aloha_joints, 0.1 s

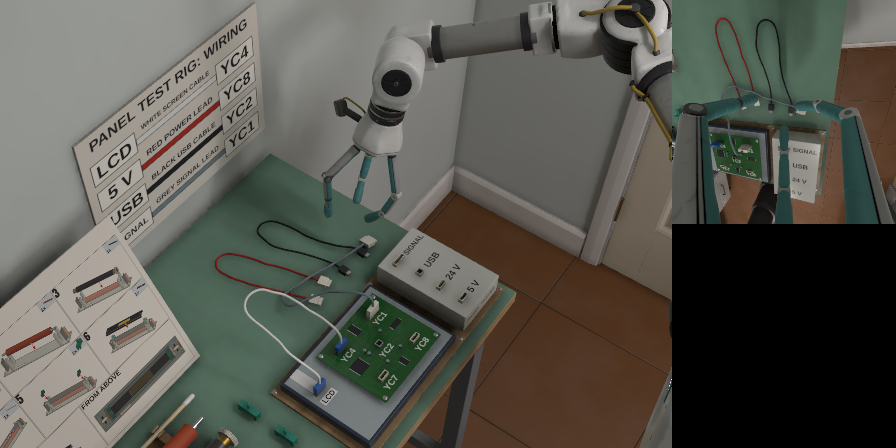R joints 105 54 -118 79 -68 63 -32, 622 -277 109, 12 22 -97, -63 -74 -25, 57, tips 0 -51 199, 23 13 200, -23 13 199. Torso joints 389. Base. Camera 142 731 1437, 29 -56 -78, -89 -46 0
[1.825, 0.939, -2.066, 1.380, -1.195, 1.108, -0.559, 0.32, 0.000, -0.051, 0.199, 0.023, 0.013, 0.200, -0.023, 0.013, 0.199, 0.389, 0.000, 0.000, 0.000]

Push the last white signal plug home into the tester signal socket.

[1.726, 0.853, -2.042, 1.205, -1.128, 1.180, -0.859, 0.32, 0.000, -0.052, 0.200, 0.023, 0.012, 0.200, -0.024, 0.014, 0.200, 0.389, 0.000, 0.000, 0.000]
